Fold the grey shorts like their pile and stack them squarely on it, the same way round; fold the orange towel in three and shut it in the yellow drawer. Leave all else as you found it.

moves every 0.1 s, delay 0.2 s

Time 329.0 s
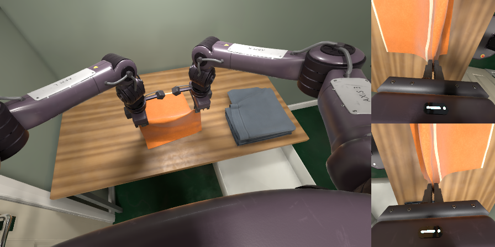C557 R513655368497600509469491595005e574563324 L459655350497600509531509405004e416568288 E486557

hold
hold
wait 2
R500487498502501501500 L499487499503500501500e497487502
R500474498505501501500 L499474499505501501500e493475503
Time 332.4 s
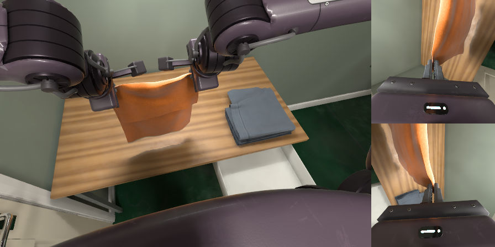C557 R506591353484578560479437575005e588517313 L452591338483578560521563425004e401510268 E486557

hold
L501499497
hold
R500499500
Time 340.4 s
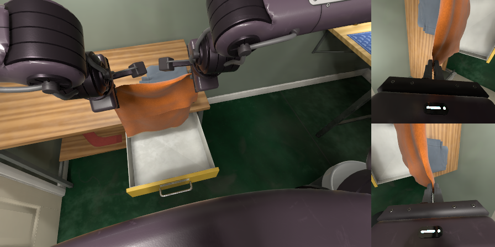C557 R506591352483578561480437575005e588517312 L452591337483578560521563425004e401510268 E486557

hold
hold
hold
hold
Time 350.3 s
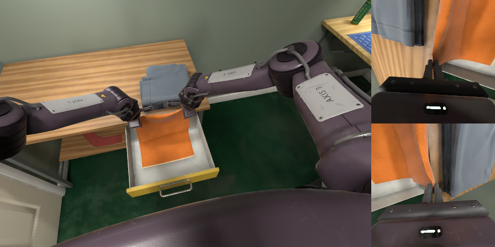C557 R500675384489589545479454586005e560564326 L445675370489589545521546414004e417567290 E486557

L499496499
L499499498
R500501498 L499501498
R500504497 L500504497
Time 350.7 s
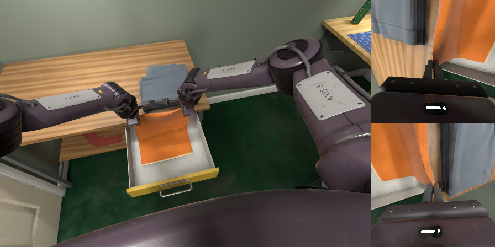C557 R499673384490590543478456587005e559563326 L444672370490590542522544413004e417565290 E486557

R500506497e491504500 L500506497
R500507497 L500507496
R500508496 L500508496
R501509495 L501510495
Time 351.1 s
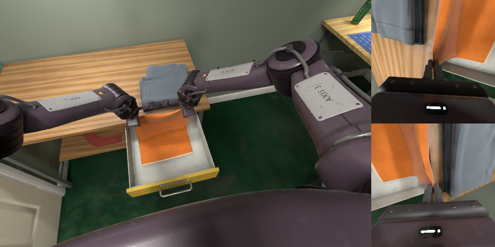C557 R499674384490590542478456587005e558564326 L444674370490590542522544413004e417566290 E486557

R501509495 L501510495
R501509495 L500509495
R501509495 L500508495
R501509494 L500508494
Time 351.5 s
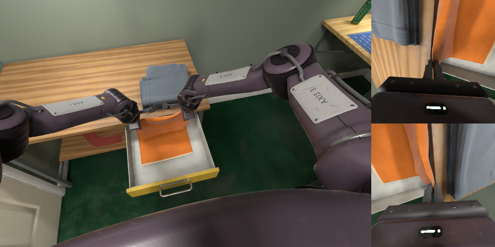C557 R499678382490590543478456587005e557566325 L445678369490590542522544413004e418569289 E486557

R501508493 L501508493e506505501
R501507493 L501508492
R502508492 L502508492
R502509490 L501509490
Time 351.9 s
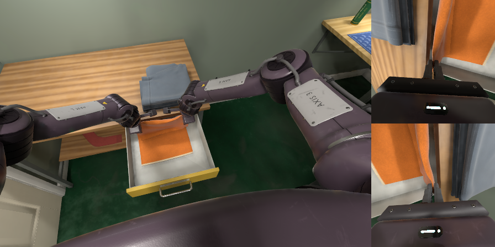C557 R500683380490590543478456587005e557569325 L445683367490590542522544413004e419571289 E486557

R502509489 L502509489
R502508489 L502508489
R502509489e503512496 L502508489
R502509488 L502509488
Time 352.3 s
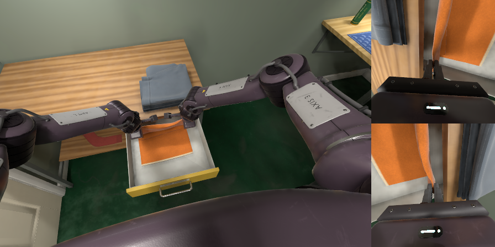C557 R500687377490590542478456587005e557571324 L445687364490590542522544413004e418573288 E486557

R503508488 L502509488
R502505492 L501505492
hold
hold
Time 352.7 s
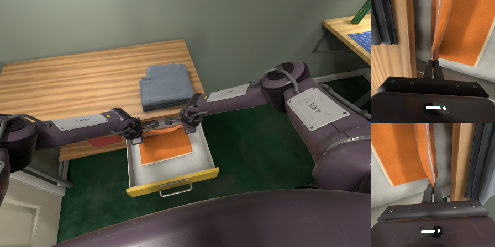C557 R501691372490590543478456587005e559575323 L446691359490590542522544413004e418576287 E486557

hold
hold
hold
hold
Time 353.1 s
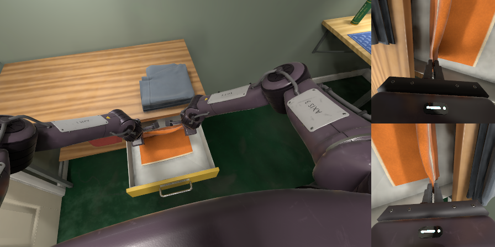C557 R501692372490590543478456587005e559575323 L446692358490590543522544413004e418576287 E486557

hold
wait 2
R501497494 L500497493
R501495489 L501496488
R502495488499500500500 L502496487500499500500
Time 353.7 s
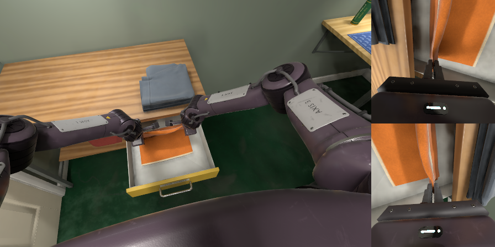C557 R501692372490590543478456587005e559575323 L446692358490590542522544413004e418576287 E486557

R502496488499499500500 L502496487
R502498488 L502497487499500500500e498496500
R502499488 L501498487
R502499489 L501499488
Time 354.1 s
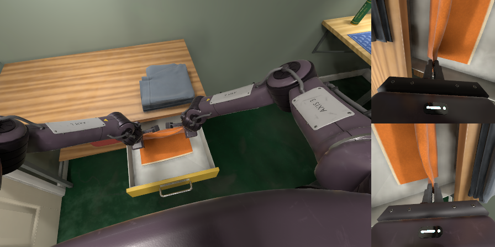C557 R502690368490590542478457588005e562574323 L447691354490590542523544413004e414575286 E486557

R502499489 L501499488500499500500
R502499489499499500500 L502499487499499500500
R502499489 L502500487
R502500489 L502501488
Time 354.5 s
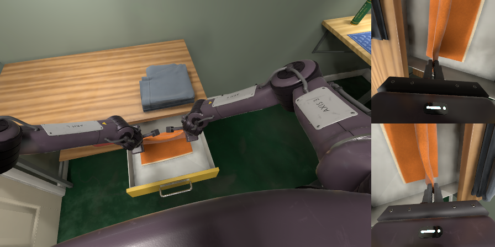C557 R503690362489590542478457587005e564573323 L448690348489590542523543413004e412574285 E486557

R502502489499499500500 L501502488499499500500
R502502489 L501502488
R502502490 L502502489
R502503490499500499500 L502503489499500499500
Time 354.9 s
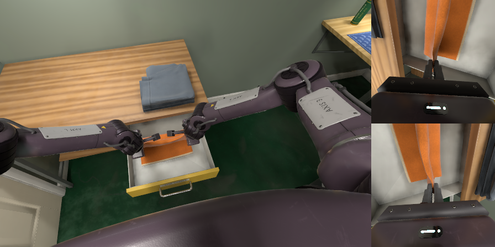C557 R504691359489591541477458588005e566574323 L449691344489591541523542413004e411574284 E486557

R502504490 L501504489
R501504490499499500500 L501505489499499500500e503502501
R502504490 L501504490
R502503494 L501502493
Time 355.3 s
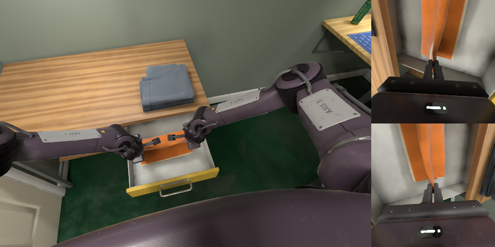C557 R505693354489591539476459588005e567575322 L449693339489591540524541412004e409575283 E486557

hold
hold
hold
hold
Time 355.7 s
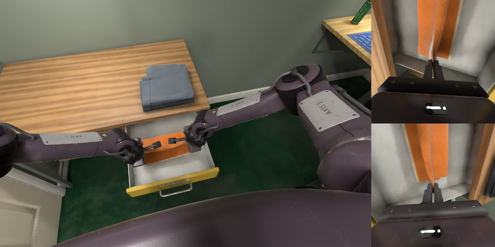C557 R505694352489591539475459588005e567575322 L450694336489591539525541412004e410575283 E486557

R499492504e496494503 L499492505
R497485510 L498485510
R496483512 L497483512
R497484511500499499500 L497484511
R497486512 L497486512499499500500
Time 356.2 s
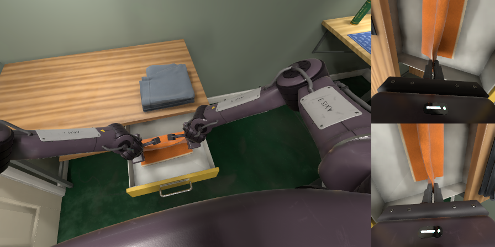C557 R504690355489591539475459588005e567573323 L449690339489591539525541412004e409573283 E486557

R496488513 L497488512
R496490513 L497489512
R497490513 L496490512
R497491513 L496491513
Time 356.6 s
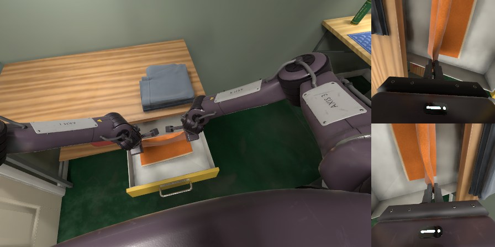C557 R502685361489591539474460588005e566570324 L447685345488592538526540412004e409570284 E486557

R496491513 L497492513
R496492513 L497493513e507496505
R496493513500499500500 L496493513501499500500
R496494514 L496493513
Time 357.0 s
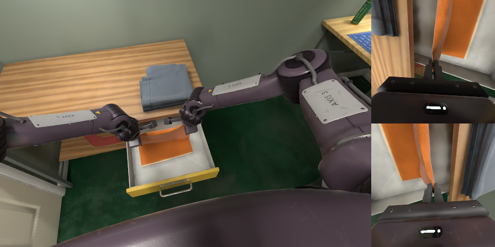C557 R501681367489591539474459588005e565568324 L446681351489592538526540412004e409569285 E486557

R496494514 L496494513
R496495514e487497502 L496496513
R496497513e487499501 L496497512
R498498507 L497498507
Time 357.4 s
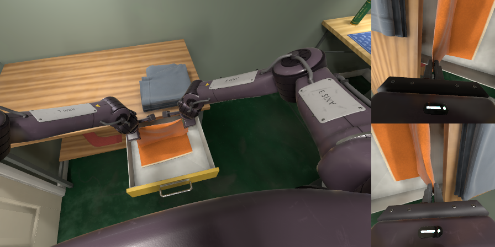C557 R499679374489591539473459587005e563568325 L444679357488591539526541413004e411568286 E486557

hold
hold
hold
R500499499 L500499499
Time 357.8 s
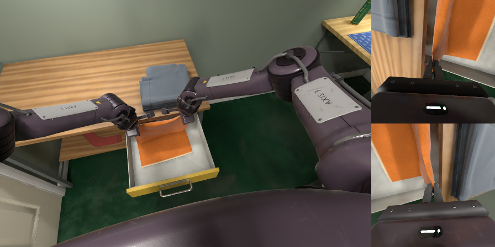C557 R498679376489591539473459587005e560567325 L443679360488591539526541413004e413568287 E486557

hold
R500499499
hold
hold
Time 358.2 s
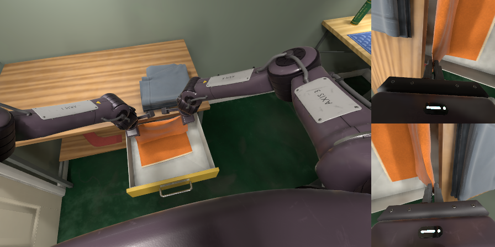C557 R498679377489591539473459587005e560567325 L443679360488591539526541413004e413568287 E486557

hold
hold
hold
hold
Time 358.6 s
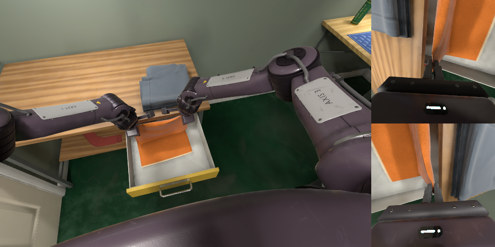C557 R498679377489591539473459587005e560567325 L443679360488591539526541413004e413568287 E486557

hold
hold
hold
hold
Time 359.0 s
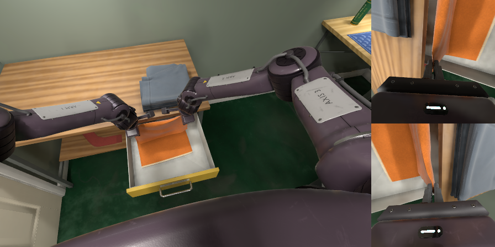C557 R498679377489591539474459587005e560567325 L443679360488591539526541413004e413568287 E486557

hold
hold
hold
hold
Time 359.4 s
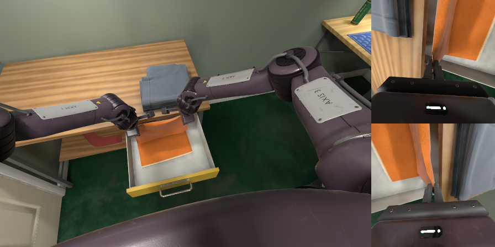C557 R498679377489591539473459587005e560567325 L443679360488591539526541413004e413568287 E486557

hold
hold
hold
hold
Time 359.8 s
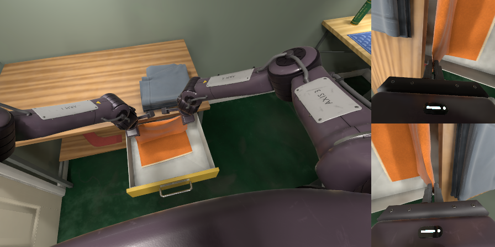C557 R498679377489591539473459587005e560567325 L443679360488591539526541413004e413568287 E486557

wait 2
R499501505500499500500 L499499504
R497502511 L497499509499499500500
R496503512500499500500 L497499510
R496503511 L498499508500499500500
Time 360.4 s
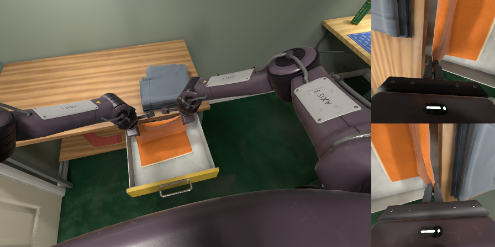C557 R498679378488591539473459587005e559567325 L443679361488591539526541413004e414568288 E486557

R498503507500499500500 L498499505
R499503503 L498499503501499500500
R500503501500499500500 L500500500
R500504501 L501502499
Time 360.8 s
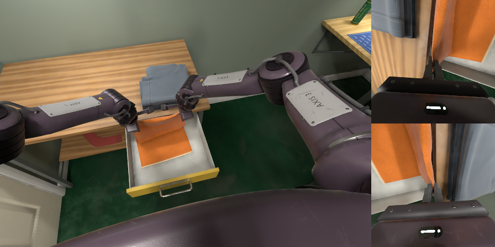C557 R496681383488591539472459587005e555570324 L442679365488592538527540413004e416569288 E486557

R500505500 L500503499
R500505499 L500504498
R500505498 L500504498500499499500
R501504497 L500504498
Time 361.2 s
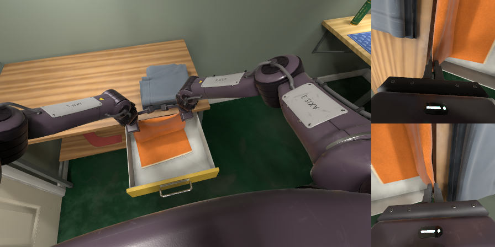C557 R496683384487591539471459587005e554571324 L442680366487591539528541413004e417570288 E486557

R502502493500499500500 L501502493500499500500
R504500488 L504501486
R505500483500499500500 L505501480500499500500e496500499
R506500480500499500500 L506501476e494498498
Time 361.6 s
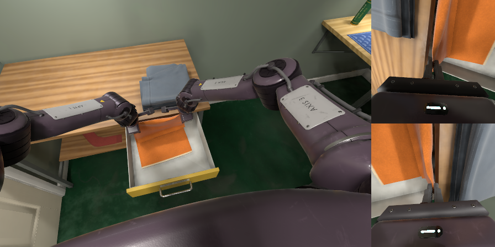C557 R496685382487591538471460587005e554573323 L442682365487591539529541413004e417571288 E486557

R506501481500498500500 L505501478499499500500
R505502483 L504502481499498500500
R504503485500499500500 L504504483
R504504486500499500500e502500500 L504505483500499500500
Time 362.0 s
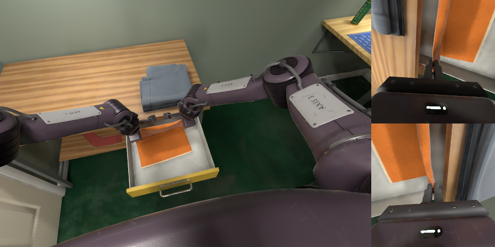C557 R498686375486591538470459586005e559572324 L444683356487591538530541414004e413570287 E486557

R503505486 L504505484
R503505486 L504506485
R504507486 L504508485
R504509486500499500500 L504510486500499500500
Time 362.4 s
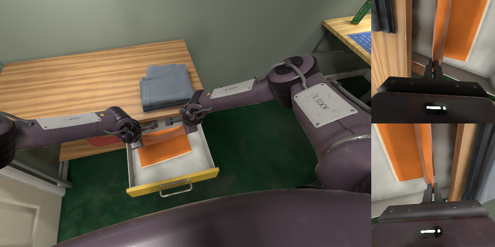C557 R500688369486591538468459586005e562571324 L446685349486591538531541414004e411571285 E486557

R504510487 L504511487
R504510488 L504511488
R502506492 L502506493
hold
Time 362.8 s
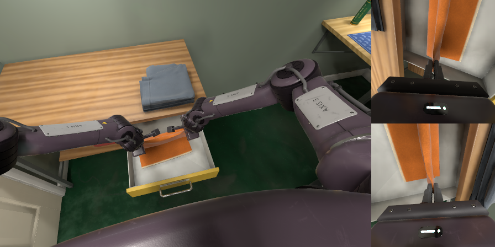C557 R502692364486591538468459586005e564573323 L448690343486591538532540414004e411574284 E486557

hold
hold
hold
hold
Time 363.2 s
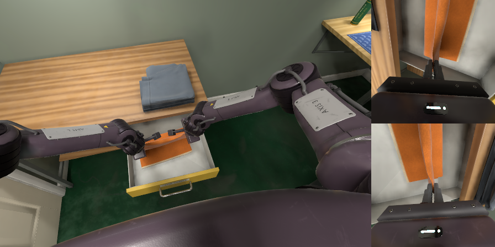C557 R502694362486591538468459586005e564575323 L448691342486591538532540414004e411576284 E486557

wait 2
R501504495499499499500 L502504493499499499500
R503508490498499499500 L503509487498499499500e504505500
R503509488497499499500 L503511486497499499500e505505500
R502509489497499499500 L503510487497498498500e504506500
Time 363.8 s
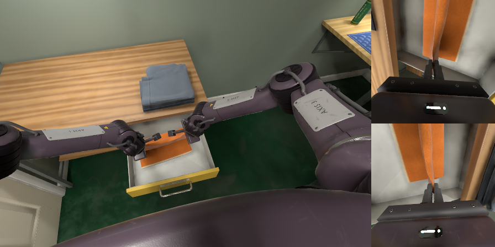C557 R503695361486592537467460586005e564575322 L449693340486592537533539414004e411576283 E486557

R502510490497498499500e499511496 L503511488497498498500
R503510491497498498500e500511495 L503511488497499499500
R503509491497499498500 L503510489497499499500
R501509491497500499500 L503511490497499499500
